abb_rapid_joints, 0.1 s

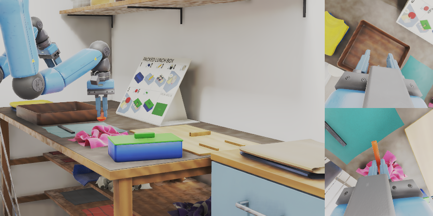R joints -18 3 111 0 -111 -43, 432 -103 80, 4 2 -100, 87 -48 2, 11. L joints 29 5 128 7 -102 -10, 479 402 215, 51 14 -85, 26 -97 0, 50. Torso joints 687. Base. Camera -421 -1776 344, 55 83 -13, 83 -55 -1
T_ROB_R: MoveAbsJ [-17.6,2.9,110.7,0.3,-111.4,-43.4], vmax, fine, tool0;
T_ROB_R: g_MoveTo 11.3;
T_ROB_L: MoveAbsJ [28.6,5.1,128.4,7.2,-102.0,-10.1], vmax, fine, tool0;
T_ROB_L: g_MoveTo 50.5;
Set_torso [686.6];
Set_base [0.0,0.0,0.0];

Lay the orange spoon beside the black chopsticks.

T_ROB_R: MoveAbsJ [-24.8,3.4,110.0,0.3,-111.9,-42.6], vmax, fine, tool0;
T_ROB_R: g_MoveTo 8.9;
Set_base [0.0,-0.1,0.0];
